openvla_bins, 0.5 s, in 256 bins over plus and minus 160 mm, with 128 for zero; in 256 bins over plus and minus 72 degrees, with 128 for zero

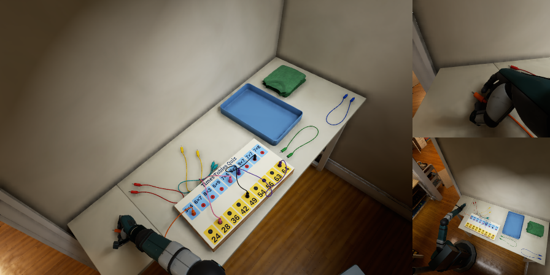R -362 393 1101, -56 61 56, -23 -76 61, 15, tips 17 26 106, 17 68 108, 6 44 74. Base. Camera 1098, -8 -61 -79

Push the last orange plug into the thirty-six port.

128 133 145 128 128 128 14 129 132 128 129 121 128 128 128 128 128 128 128
